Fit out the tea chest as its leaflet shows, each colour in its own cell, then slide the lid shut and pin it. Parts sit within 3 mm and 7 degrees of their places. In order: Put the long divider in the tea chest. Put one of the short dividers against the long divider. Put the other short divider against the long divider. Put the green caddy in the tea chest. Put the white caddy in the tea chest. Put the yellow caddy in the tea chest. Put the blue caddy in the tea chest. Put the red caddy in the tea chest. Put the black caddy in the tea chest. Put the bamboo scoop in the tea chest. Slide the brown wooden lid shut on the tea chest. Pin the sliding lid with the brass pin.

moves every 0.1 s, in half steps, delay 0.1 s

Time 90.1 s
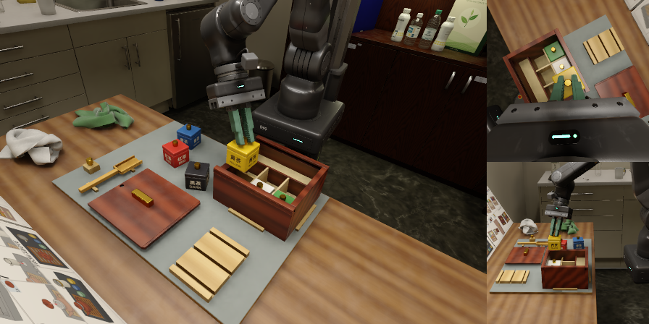C538 R508589381526587457415500448014e538471454

R495546504
R492544503
R493536501
R497528501
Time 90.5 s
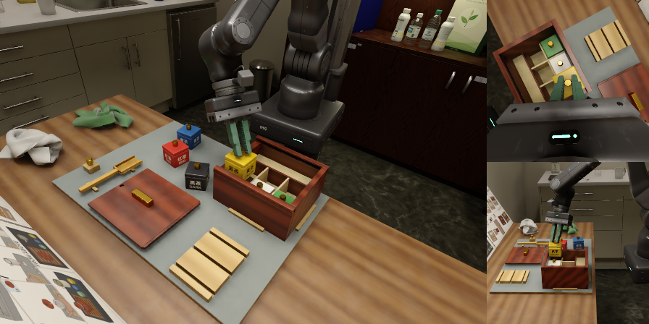C538 R507599382527587458415501447014e533474447

R501530503
R501536503
R499540502
R501540503
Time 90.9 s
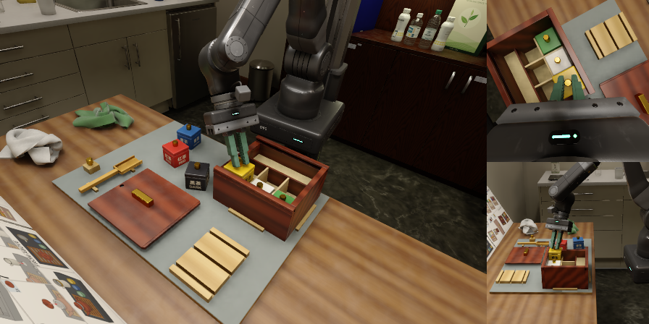C538 R507606382527587458415501448014e529477442

R500532504
R500520504
R499508502
hold
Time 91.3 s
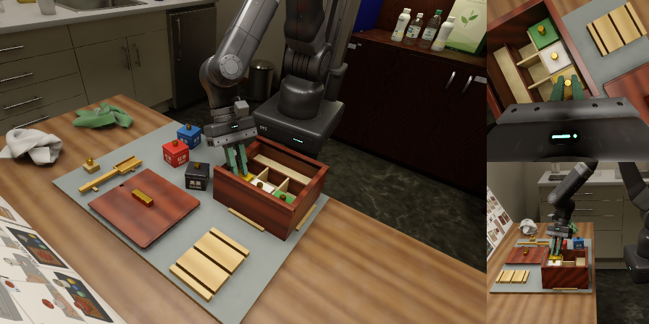C538 R507613382527587458415501448014e525480437

hold
hold
R500498504500500500510
hold
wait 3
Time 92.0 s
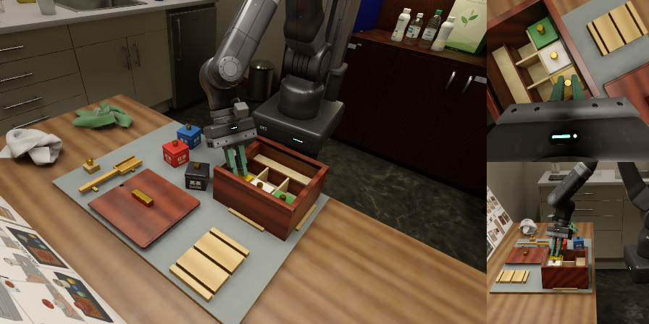C538 R506614382527586458415501448014e525481437

hold
R502498501
hold
hold
R502478501
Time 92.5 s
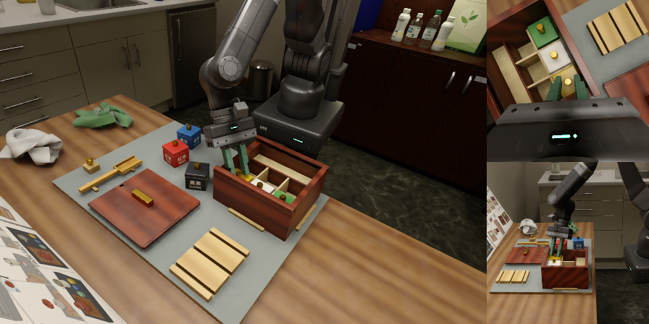C538 R506614382527587458415501448024e525481437

R501454503
R499432506500502500500
R493424514500508500500
R477440535502518501500
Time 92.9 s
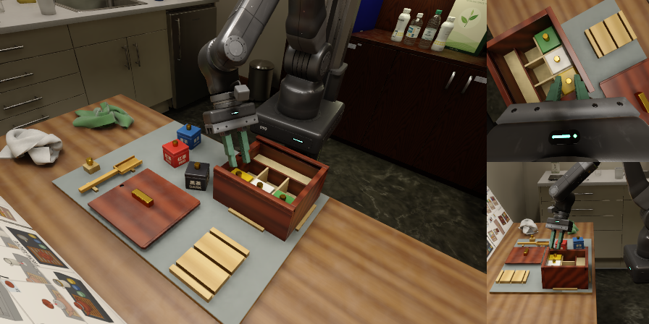C538 R506603383526587457414501449024e530477443

R461466556502530501500
R454486566503534499500
R453498568503536499500
R454504566502536501500
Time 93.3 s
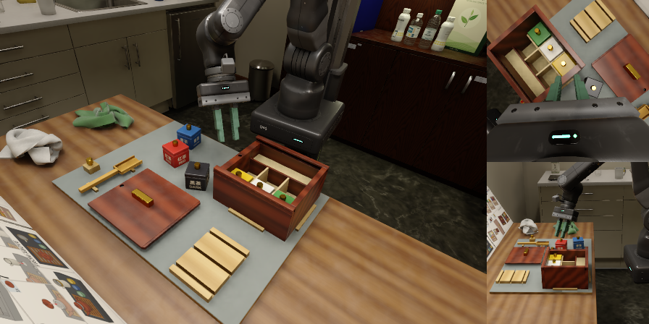C538 R497596395516587454405502469024e534471456

R454506566502536501500
R456508567502536501500
R453512568504534502500
R453514568504534502500
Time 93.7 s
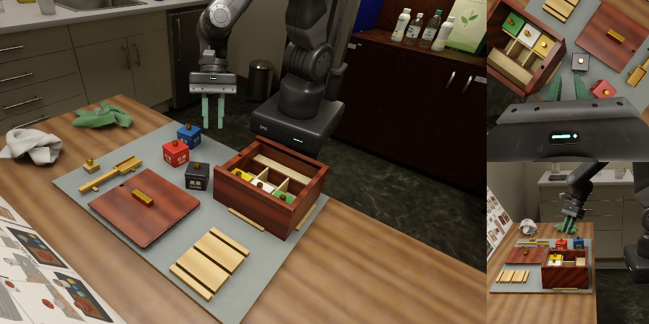C538 R487598409503588452400502496024e534470462

R455516569502536501500
R455516569502536501500
R456520567504536502500
R456522567504534502500
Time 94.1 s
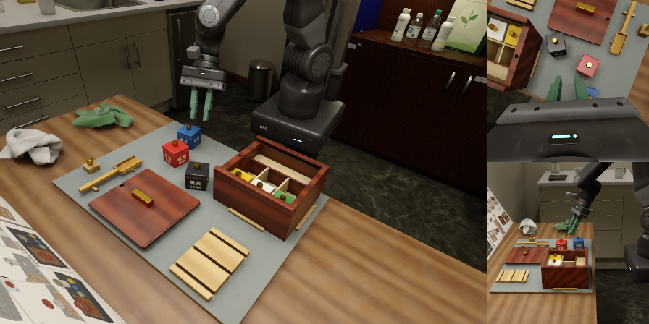C538 R476601424490588454403501523024e530470466

R457524563502532501500
R467524550502526501500
R480520534502518501500
R492512516502510501500
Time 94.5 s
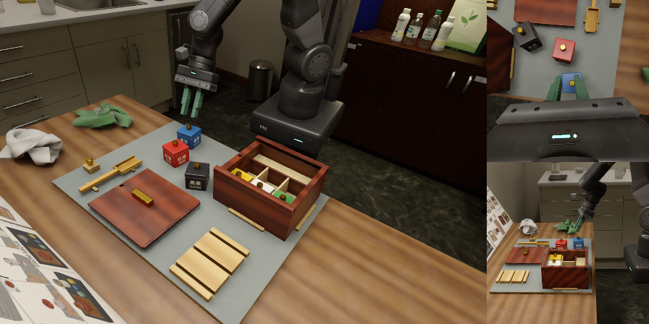C538 R468607437480589458410500543024e524472468

hold
hold
hold
hold
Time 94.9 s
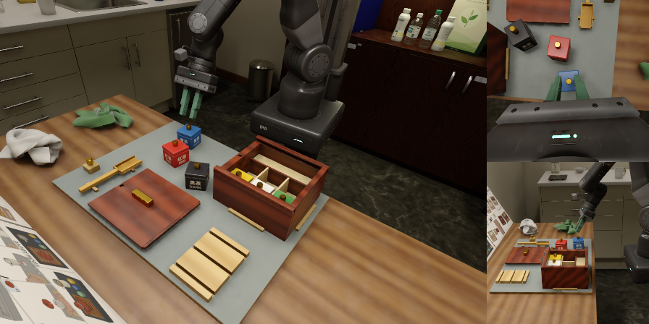C538 R467608438479589460411500546024e523472468

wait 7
R500512500
R500524500
R500534500
R500536500
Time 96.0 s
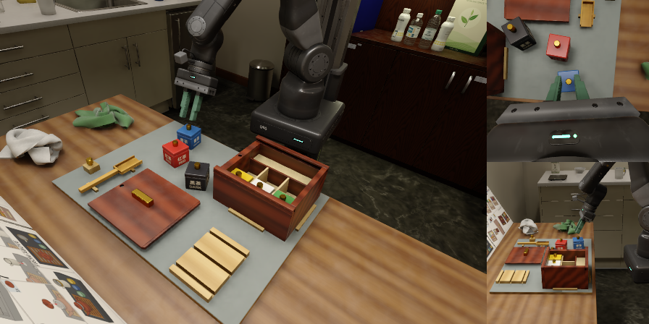C538 R467610438479589460411500546024e520473467

R502532501
R502522501
R502512501
hold
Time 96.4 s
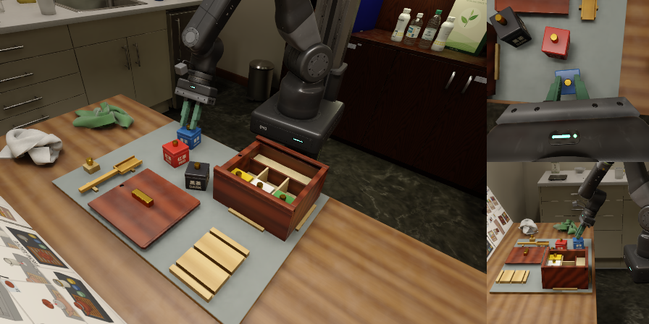C538 R467617438479589460411500546024e512477464

hold
hold
R503498499501500498476
hold
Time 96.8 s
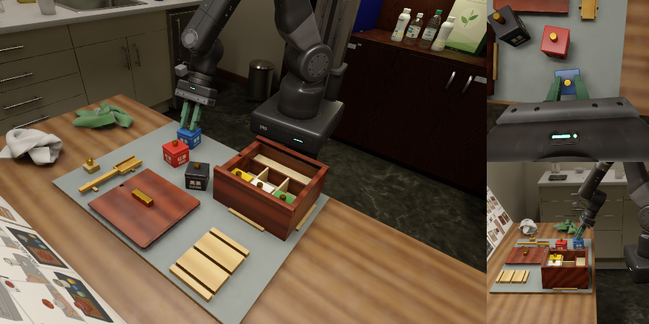C538 R467618438479589460411500546024e511477464

hold
hold
hold
hold
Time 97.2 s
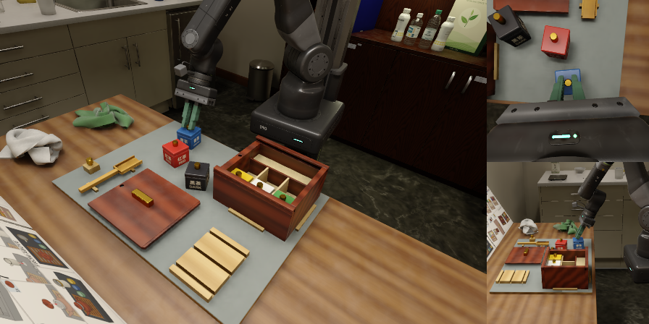C538 R467618438480589460411500546014e512477464

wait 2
R503478499499498502500
R507454495499496502500
R524432481500488500500
R544422464500478500500
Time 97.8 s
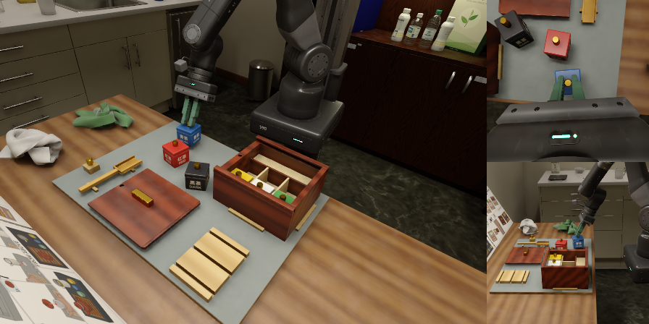C538 R467613437480589459411500545014e517474465

R556432453500470500500
R563448445500464500500
R564460443500462500500
R566468444498464499500
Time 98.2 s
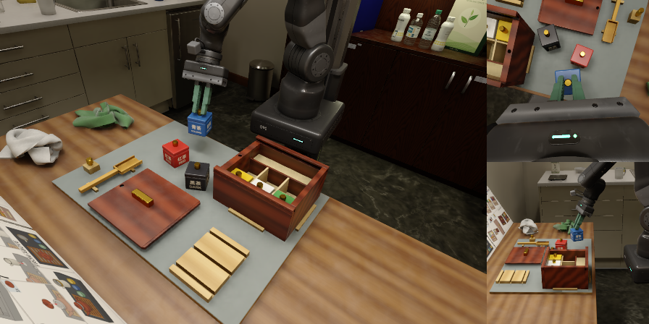C538 R478599428489589457403500525014e535469469

R567474445498464499500
R566476444498464499500
R566480444498462499500
R566484444498462499500
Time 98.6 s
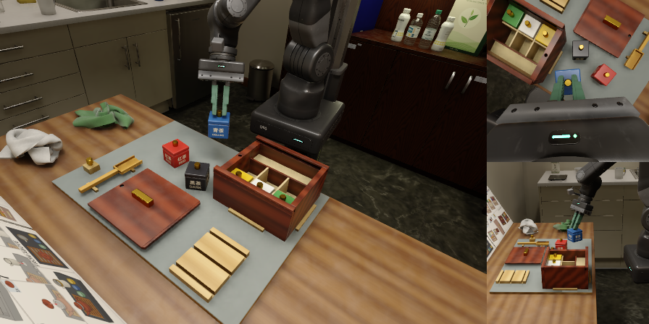C538 R493593416501589455400500497014e543467471

R566486444500464500500
R565488446500464500500
R566490447498462499500
R565490446498462499500
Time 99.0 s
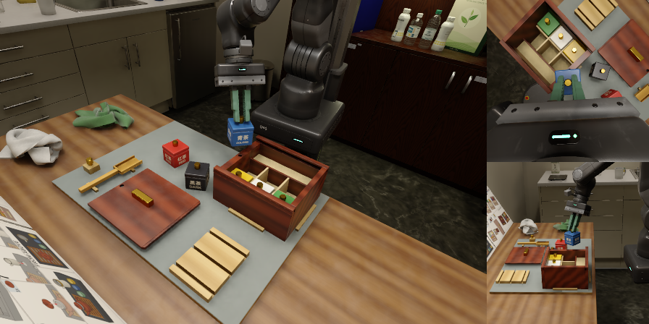C538 R507590404513590458405500470014e546467469

R565492446499464497500
R565494446499464497500
R565496446498464499500
R566498449498464499500
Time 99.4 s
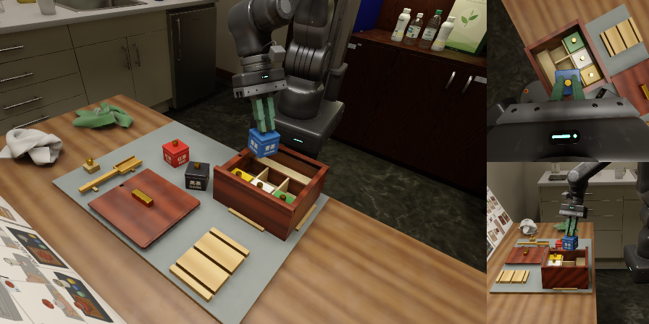C538 R522588392525589463417500444014e547468464

R563500449498464499500
R559504452500464500500
R547506462500472500500
R532506474498482499500
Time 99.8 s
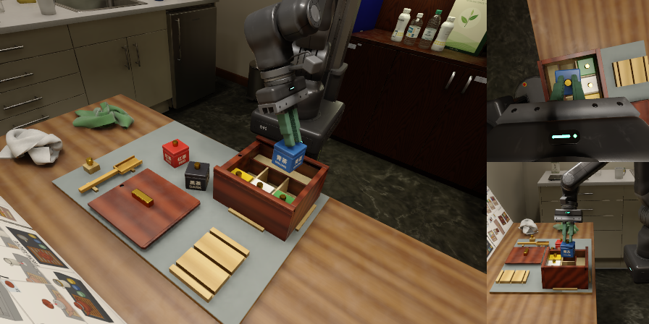C538 R536588381534589471435500424014e548469456

R515504488
hold
hold
hold
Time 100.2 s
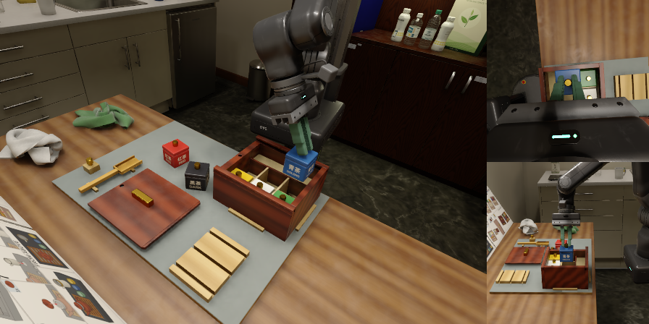C538 R540589377537589473442500419014e548470452

hold
hold
R498498504
R498498504500498500500
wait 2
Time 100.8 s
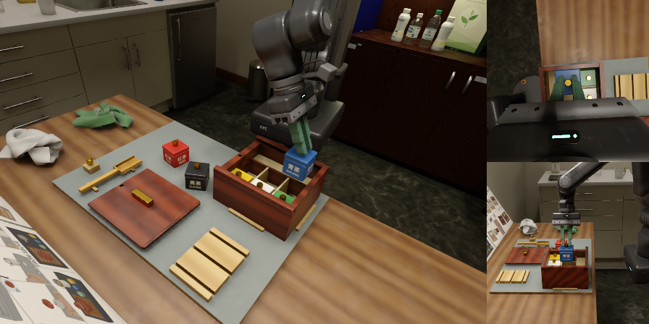C538 R540589377537589474442500418014e548470452

R501518503
R502538501
R503546499
R505544498
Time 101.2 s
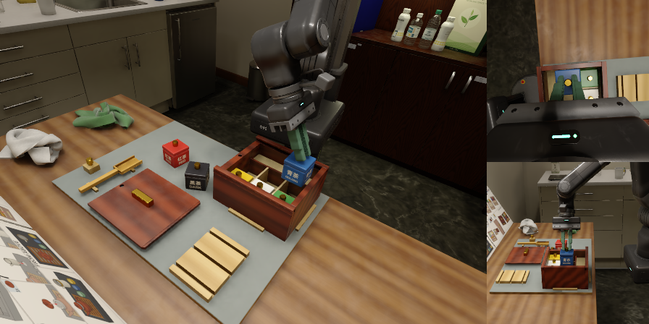C538 R540595377537589474442500418014e547472448

R504536500500502500500
R502528501
R501528503500500500500
R499536502
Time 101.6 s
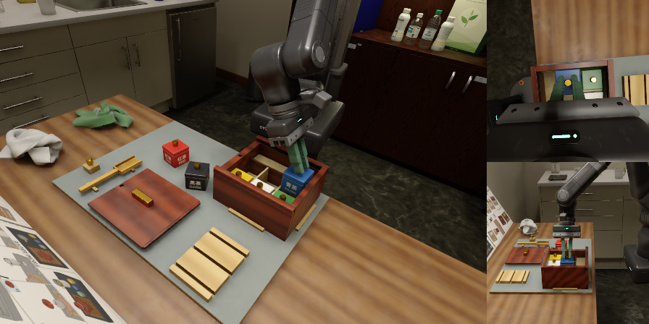C538 R541603377537589474442500419014e545474442

R499540502
R501540503
R501532503
R499520502
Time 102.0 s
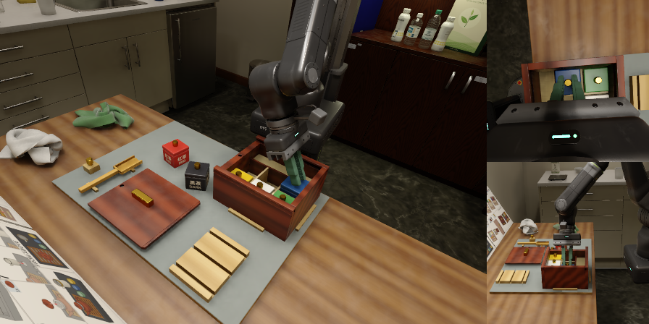C538 R541612377537589474442500419014e543478434

R499508502
hold
hold
R501498503500500500510
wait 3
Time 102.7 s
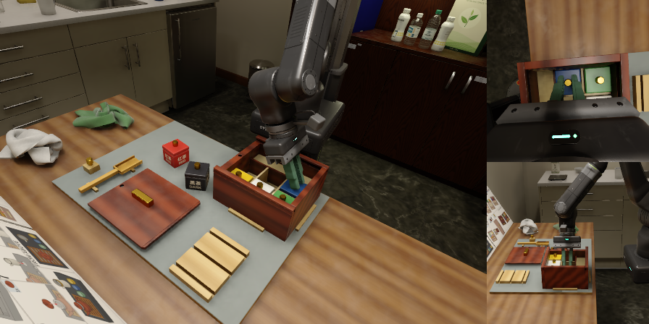C538 R541614377537589474442500419014e542479432

hold
hold
hold
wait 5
R499476502
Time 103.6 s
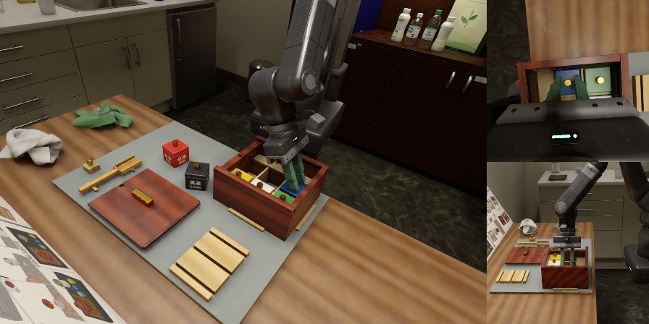C538 R541614377537589474442500419024e542479432

R495454504500502500500
R467448519500512500500
R435454533500522500500
R413468545500528500500
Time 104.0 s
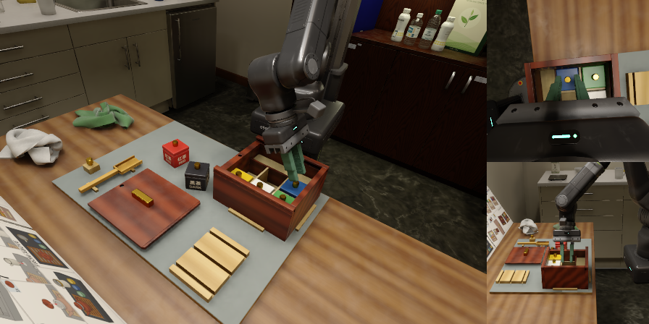C538 R537606378536589473439500421024e543475439

R404484549500532500500
R401494550500532500500
R401498550500532500500
R401502550500534500500
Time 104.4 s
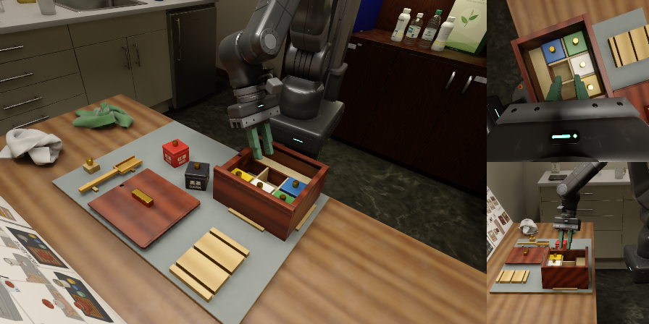C538 R517601388529589465422500437024e537473449

R401504550502534501500
R400506549502534501500
R400508549501534503500
R401512550501534503500
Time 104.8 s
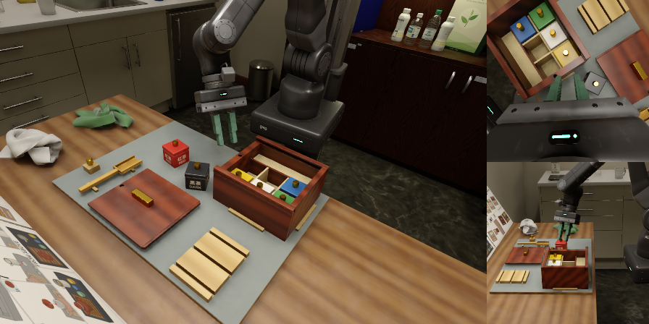C538 R495602399520589459409501459024e529473453

R401512550500532500500
R402514548500532500500
R408516546501532503500
R429516537501524503500
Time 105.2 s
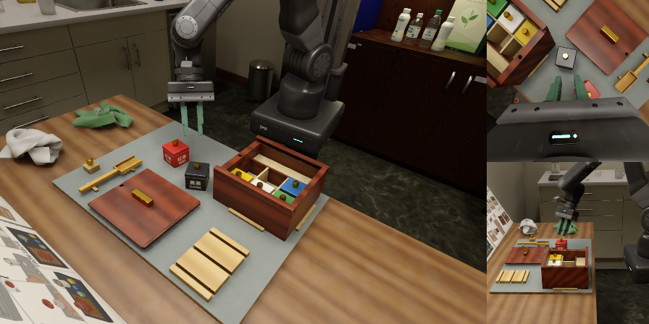C538 R473605410509589455402501483024e519476456

R453516525500516500500
R477510513500508500500
hold
hold
